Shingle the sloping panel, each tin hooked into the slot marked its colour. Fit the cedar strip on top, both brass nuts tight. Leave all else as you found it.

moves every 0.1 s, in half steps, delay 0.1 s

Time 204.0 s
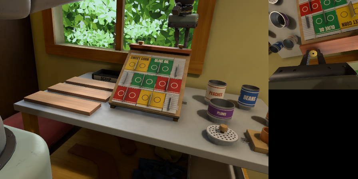C520 R550524451512598515410504544026e492475368

R502498501498456495500
R501500498491430490500
R496498498488410486500
R500502500489400485500
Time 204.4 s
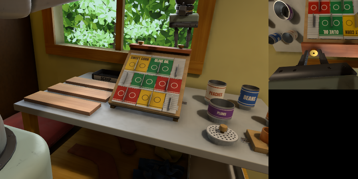C520 R550524451511598516401510505036e493476367

R500500500490398483500
R500500500490398483500
R499500502489398485500
R500500500489398485500
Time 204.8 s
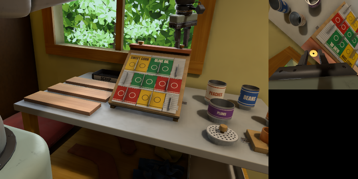C520 R551523451511598516427519434036e493475367

R500500500489398485500
R499498497488398482500
R501502498488400482500
R498498499489400485500
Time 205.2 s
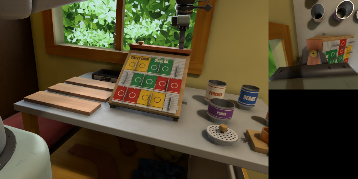C520 R550524450511598516497516401036e494474366

R500502500489398485500
R500502500490398483500
R500498500490398483500
R500498500487398484500
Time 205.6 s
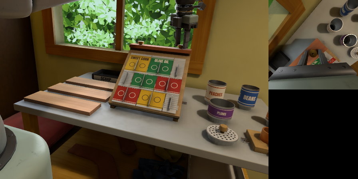C520 R550524450510598517568505427036e494474366

R502502501487398484500
R500502500490398483500
R501500498490400483500
R498498499490400483500
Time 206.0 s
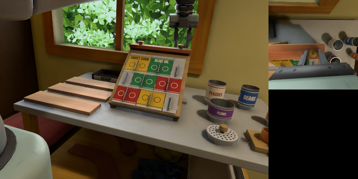C520 R551524450510598516599490495036e495475366

R499502502487398484500
R500498500488398482500
R500502500489398485500
R500498500489398485500
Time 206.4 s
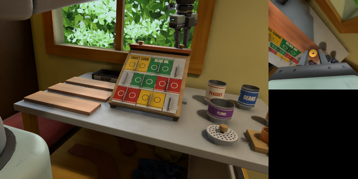C520 R550524451511598516572481566036e496475366

R500502500490398483500
R499500502490398483500
R501496498490402483500
R502504501490420487500
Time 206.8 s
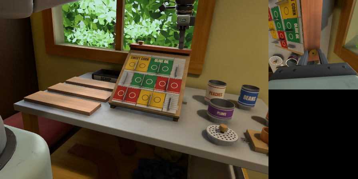C520 R550523450511598516503483599036e496475365

R500498500495448491465
R500500500498492499500
R500500500504534506500
R500500500509568510500
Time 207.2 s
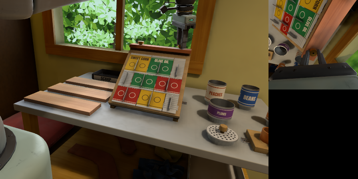C520 R550524450510598515478487597027e496476365

R500500500512592514500
R499500502513602516500
R499500502515604517500
R501500503515604517500
